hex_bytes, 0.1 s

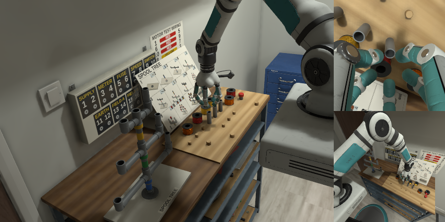R 120 645 1167, 0 100 0, -83 0 -56, 37, tips 0 -26 146, 25 -8 147, 16 22 146, -16 21 147, -25 -8 146. Base. Camera 767, -5 50 86, 100 10 0

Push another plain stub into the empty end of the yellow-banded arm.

80280A8C58008037B6C42800800800800800800800800800800800800800800800800800800
